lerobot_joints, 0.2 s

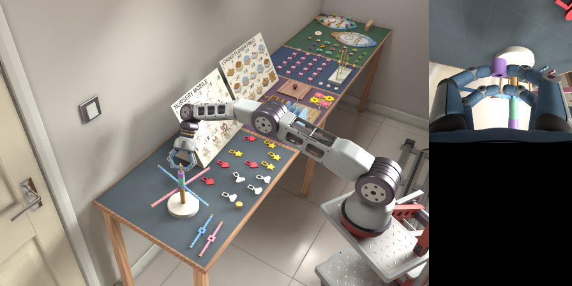R joints 60 72 43 37 78 144, 761 -567 889, 44 42 -80, -78 62 -10, 19, tips 18 -20 131, 18 15 131, -18 11 128, -18 -9 128. Torso joints 441. Base. Camera 1164 559 2047, -34 -68 -64, -89 45 0
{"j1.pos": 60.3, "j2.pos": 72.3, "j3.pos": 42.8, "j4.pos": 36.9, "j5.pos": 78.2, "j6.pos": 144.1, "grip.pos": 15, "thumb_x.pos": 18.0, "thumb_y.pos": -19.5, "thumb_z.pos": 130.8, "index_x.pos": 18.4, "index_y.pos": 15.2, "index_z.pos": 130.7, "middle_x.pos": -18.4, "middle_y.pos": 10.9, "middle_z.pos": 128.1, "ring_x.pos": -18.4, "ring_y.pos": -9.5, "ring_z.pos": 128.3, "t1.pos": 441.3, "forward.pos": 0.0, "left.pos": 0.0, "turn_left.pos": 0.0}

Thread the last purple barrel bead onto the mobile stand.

{"j1.pos": 58.2, "j2.pos": 68.9, "j3.pos": 39.7, "j4.pos": 34.5, "j5.pos": 84.0, "j6.pos": 145.8, "grip.pos": 3, "thumb_x.pos": 18.1, "thumb_y.pos": -16.0, "thumb_z.pos": 129.0, "index_x.pos": 18.4, "index_y.pos": 8.9, "index_z.pos": 128.1, "middle_x.pos": -18.4, "middle_y.pos": 10.6, "middle_z.pos": 127.9, "ring_x.pos": -18.4, "ring_y.pos": -9.7, "ring_z.pos": 127.8, "t1.pos": 441.2, "forward.pos": -0.1, "left.pos": 0.1, "turn_left.pos": 0.0}
